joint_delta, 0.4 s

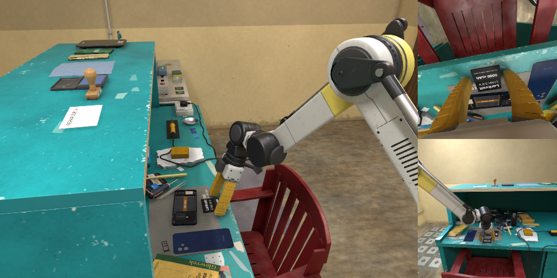R joints 69 50 139 18 83 -71, 334 -570 7, 33 0 -94, -1 100 0, 76. Torso joints 34. Camera 467 192 638, -13 -88 -46, -99 14 0

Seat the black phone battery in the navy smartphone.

R500503503500500500490
